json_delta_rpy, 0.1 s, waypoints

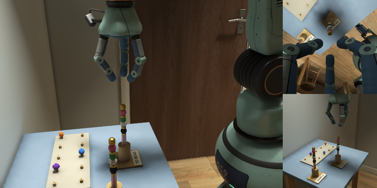R 343 -42 240, 0 -1 -100, -100 -8 0, 30, tips 0 -23 147, 20 12 146, -20 12 147. Camera 515 535 434, -33 -87 -38, -93 36 0

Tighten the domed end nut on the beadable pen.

{"done": true}
